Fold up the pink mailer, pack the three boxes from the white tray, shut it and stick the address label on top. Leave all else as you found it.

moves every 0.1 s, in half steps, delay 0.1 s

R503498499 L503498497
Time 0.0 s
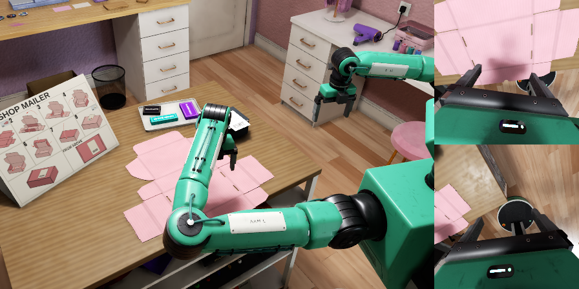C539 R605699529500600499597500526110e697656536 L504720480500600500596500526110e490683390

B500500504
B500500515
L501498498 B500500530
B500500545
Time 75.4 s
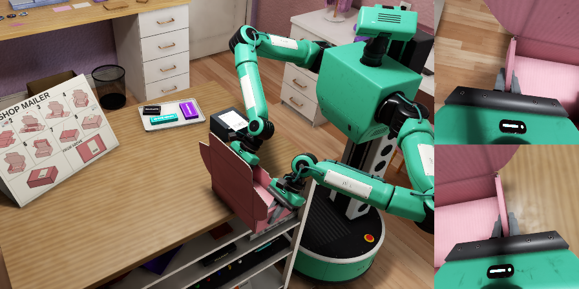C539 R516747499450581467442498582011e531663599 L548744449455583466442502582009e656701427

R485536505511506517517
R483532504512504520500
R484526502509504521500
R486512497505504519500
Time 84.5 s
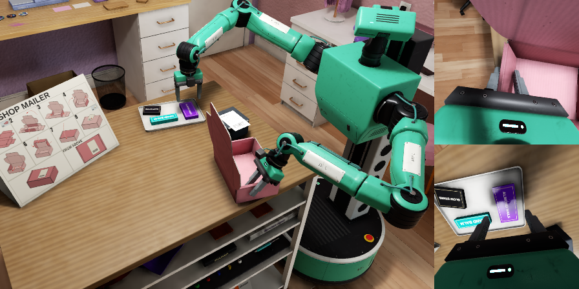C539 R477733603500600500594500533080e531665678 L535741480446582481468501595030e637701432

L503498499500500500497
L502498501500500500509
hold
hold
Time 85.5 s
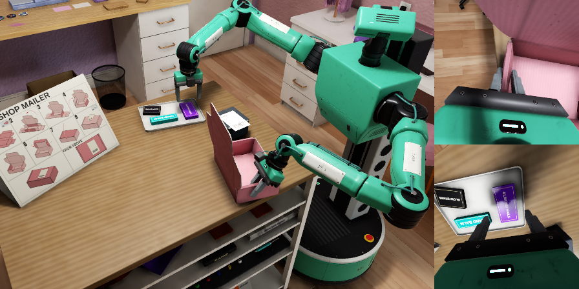C539 R477733603500600500594500533080e531665678 L536743478451586483468500595020e638701432

hold
L501500503500500500500
hold
hold
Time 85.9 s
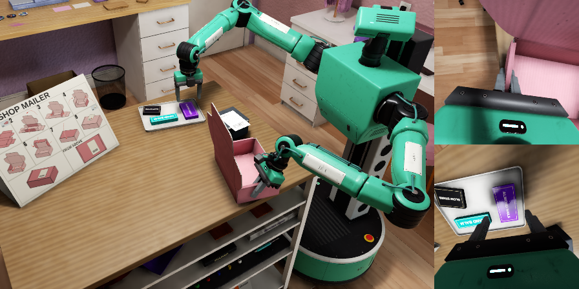C539 R477733603500600500594500533080e531665678 L537744477453587483467500595008e638700432

L496500511
L488498519
L486498525
L486498525
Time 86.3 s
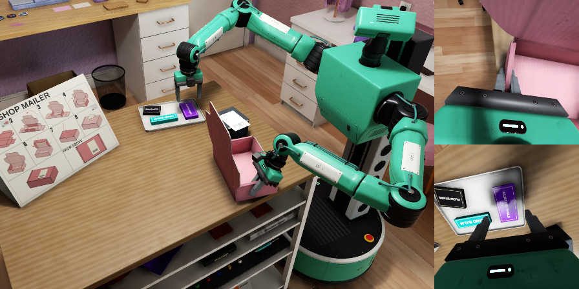C539 R477733603500600500594500533080e531665678 L535743480453587483467500594008e636701433

hold
L498500506
L502500501
hold
hold
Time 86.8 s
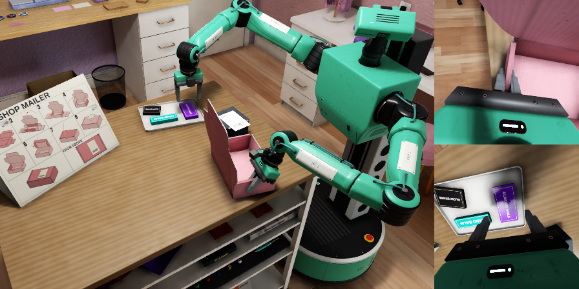C539 R477733603500600500594500533080e531665678 L533744483453587483467500595008e632701434

L500512496494500510508
L498526493486500518500
L497536492487500521500
L496542494492500510508
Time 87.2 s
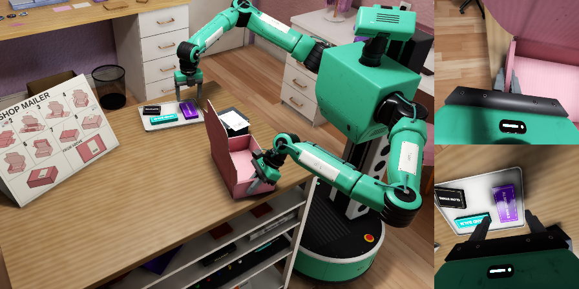C539 R477733603500600500594500533080e531665678 L533745482445581480468502595009e634702434

L497544492492500503500
L497546492492500503500e497516503
L497546492492500503500
L497544492
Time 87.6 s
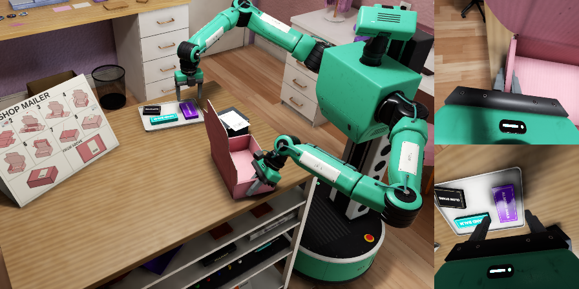C539 R477733604500600500594500533080e531665678 L533746482445580478467503595010e634703434

hold
L497542492491500505510
L497540490488500504500
L496538488484498502512
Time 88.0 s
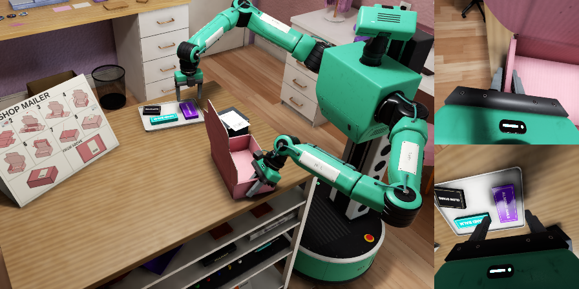C539 R477733603500600500594500533080e531665678 L533746482446581478468504595020e634703434

L494534487479498505500
L492528486476500508500
L490514492482500508500
L491502496
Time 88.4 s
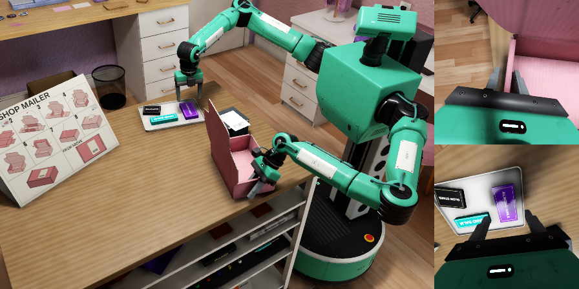C539 R477733603500600500594500533080e531665678 L533746481448579469469516594031e631702435

L490498498
L496500499
hold
hold
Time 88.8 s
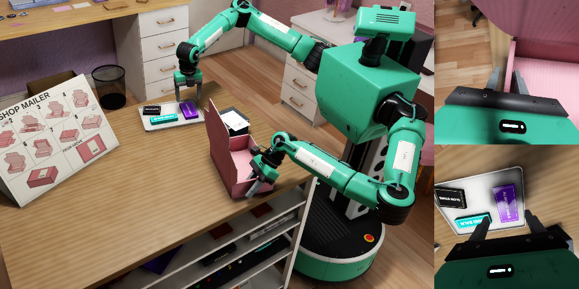C539 R476733603500600500594500533080e531665678 L532745480446578468468517593031e630702435

L503492503506498502500
L502478505513498501500
L500466504517500500500e508488497
L500464504516500498500e506482496
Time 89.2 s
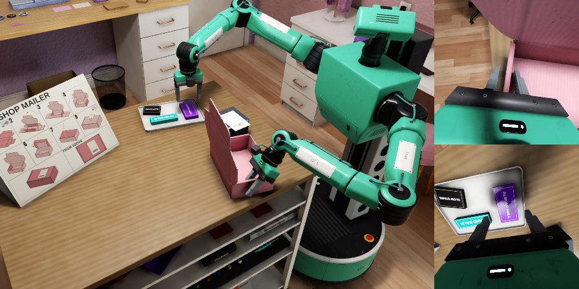C539 R476733603500600500594500533080e531665678 L532743481447580472467511594031e631701435

Re497496490 L503478503511500500500
hold
hold
hold
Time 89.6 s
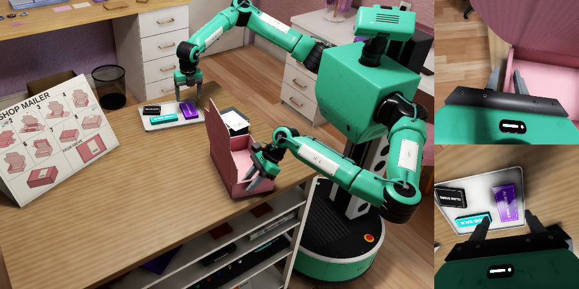C539 R477733603500600500594500533080e531664678 L532739482447582477468505594031e632698434

hold
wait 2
L501500498
hold
hold
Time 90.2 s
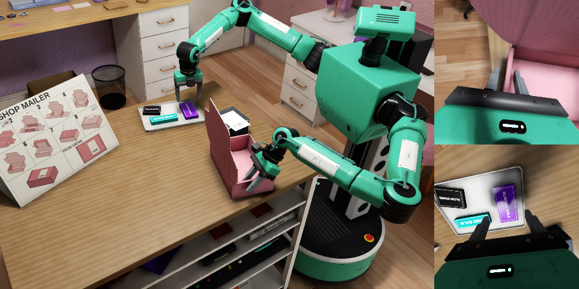C539 R477733603500600500594500533080e531664678 L532739482447582477468505594031e632698434

L502498501
hold
R502512501500500500497
R500534500500500500496
R499552502
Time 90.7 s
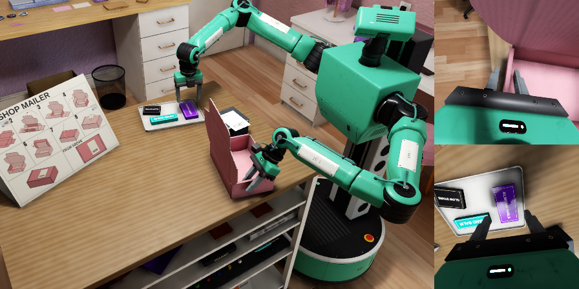C539 R477735603500600500594500533076e531664678 L532739482447582477468505594031e632698434

R497558501500500500497
R499552502e487536495
R500540500499500502497e488536497
R502526501e492526499
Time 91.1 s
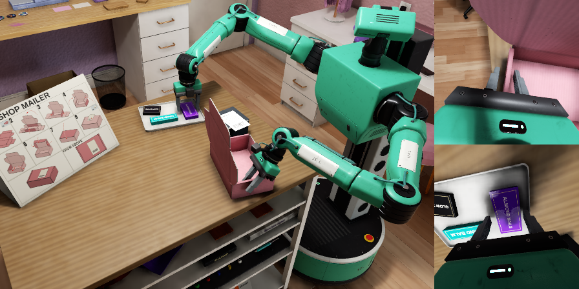C539 R476747603500600500594500533070e529670677 L531739482447582477468505594031e632698434

Re494508493
hold
hold
R503498499500500500497
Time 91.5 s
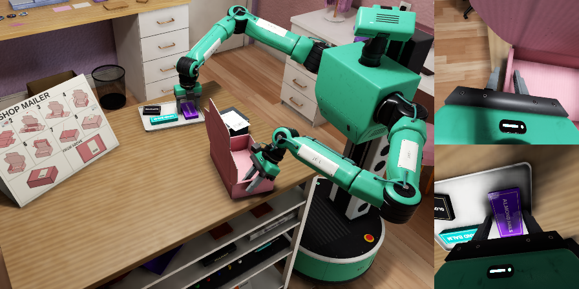C539 R476749603500600500594500533070e528673678 L531739482447582477468505594031e632698434

R502498501500500500496
R502498501500500500497
hold
R503498499500500500497
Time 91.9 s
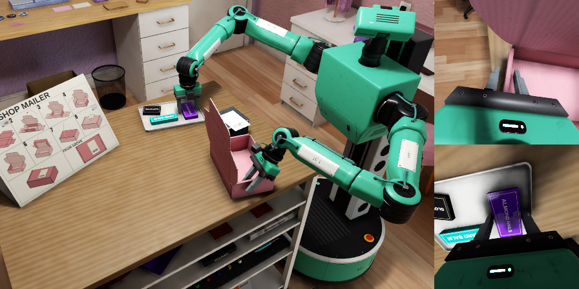C539 R476749603500600500594500533064e528673678 L531739482447582477468505594031e632698434

hold
R502498501500500500497
hold
R502498501500500500497
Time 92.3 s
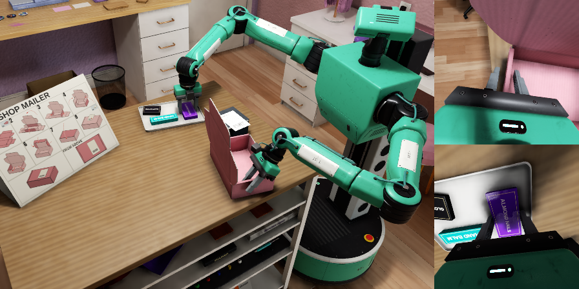C539 R476749603500600500594500533058e528673678 L531739482447582477468505594031e632698434

hold
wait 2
R503480499 L504490501
R506446496 L506478502
R507420494 L508466501
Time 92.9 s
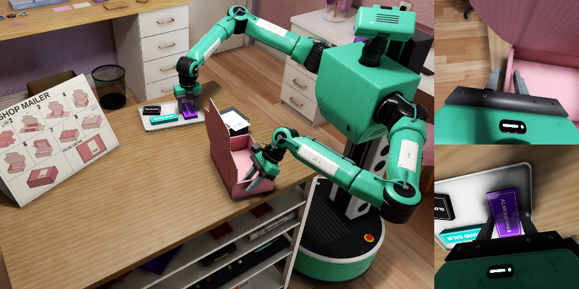C539 R476748603500600500594500533057e529672678 L532739482447582477468505594031e632698434

R510414491500496500500 L510462502
R517420485500486500500 L508462501501498498500
R523424475502472501500 L508466501505496498500
R534436464502464501500e501470477 L509466499512492498500
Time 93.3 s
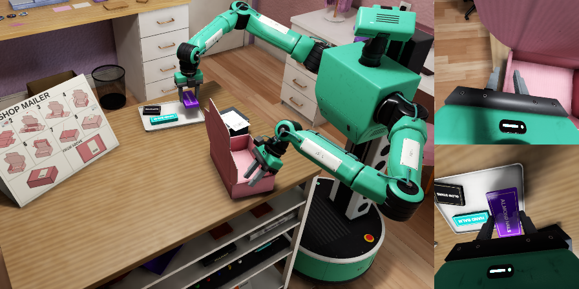C539 R478731601500600499593500537057e530667678 L533731482447582477467505594031e632695434

R545450451500460500500e499472474 L512464496522486498500
R552464445500460500500 L514466492529480496500
R556476440500462500500 L515468489532478495500
R556484440500462500500 L517472485534480496500
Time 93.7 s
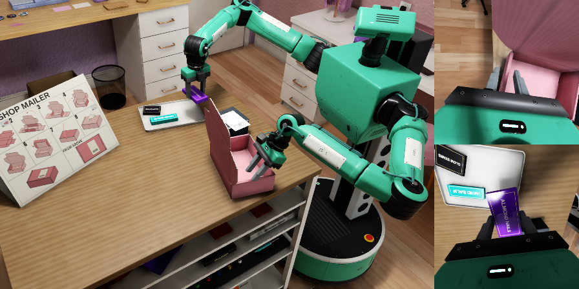C539 R486721592500600500579500562057e530661674 L535724481451586485458492590031e634693433

R558490441500462500500 L520476482534480496500
R558494439500462500500e491488458 L521480480532478495497
R556496438500460500500e490488453 L520480478532478495496
R555496438500460500500e489492451 L520482476532480495497
